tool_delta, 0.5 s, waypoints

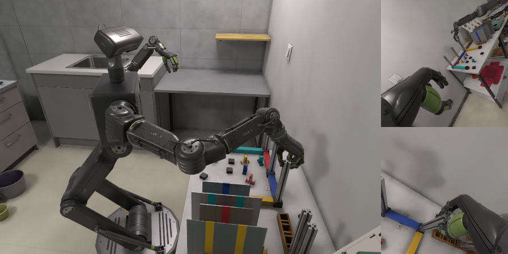R 362 580 721, -1 100 1, 98 1 -19, 17, tips 14 29 124, 24 60 125, 6 62 124, -10 43 56, -22 42 51. L -117 457 1498, 26 94 -23, -70 35 62, 36, tips 15 -21 124, 24 -73 125, 6 -73 126, -10 -41 66, -22 -39 60. Base. Camera 793, 0 50 87, 100 0 0

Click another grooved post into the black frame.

R498500496502499500486t503523493i497488496m500492497r500500500l500500500 L497497501500500500499t500500500i500500500m500500500r500500500l500500500 B500500500
